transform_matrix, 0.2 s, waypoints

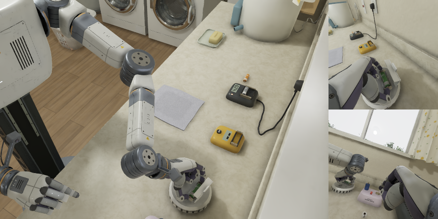R 504 -152 174, 63 44 -64, 72 -1 69, 0, tips 21 44 80, 17 48 125, 6 44 75, -10 40 66, -23 38 60. L 712 92 48, 49 -4 -87, -11 -99 -1, 38, tips 15 -11 113, 15 -85 117, 6 -43 73, -10 -40 63, -21 -39 58. Base. Camera 859 -277 803, -39 56 -73, 82 58 0
right matrix: -0.297 0.721 0.627 0.504 0.898 -0.012 0.439 -0.152 0.324 0.693 -0.644 0.174; gripper: 0.000; thumb: 0.021 0.044 0.080; index: 0.017 0.048 0.125; middle: 0.006 0.044 0.075; ring: -0.010 0.040 0.066; little: -0.023 0.038 0.060
left matrix: 0.862 -0.109 0.494 0.712 -0.101 -0.994 -0.043 0.092 0.496 -0.013 -0.868 0.048; gripper: 0.038; thumb: 0.015 -0.011 0.113; index: 0.015 -0.085 0.117; middle: 0.006 -0.043 0.073; ring: -0.010 -0.040 0.063; little: -0.021 -0.039 0.058
base: 0.000 0.000 0.000

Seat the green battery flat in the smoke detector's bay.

right matrix: -0.296 0.723 0.625 0.505 0.899 -0.011 0.439 -0.151 0.324 0.691 -0.646 0.173; thumb: 0.022 0.044 0.080; middle: 0.006 0.044 0.074; ring: -0.010 0.040 0.067; little: -0.022 0.038 0.060
left matrix: 0.862 -0.109 0.496 0.706 -0.104 -0.994 -0.038 0.094 0.497 -0.019 -0.868 0.064; gripper: 0.039; index: 0.015 -0.085 0.115; middle: 0.006 -0.044 0.074; ring: -0.010 -0.040 0.065; little: -0.021 -0.039 0.059
base: 0.000 -0.001 0.000
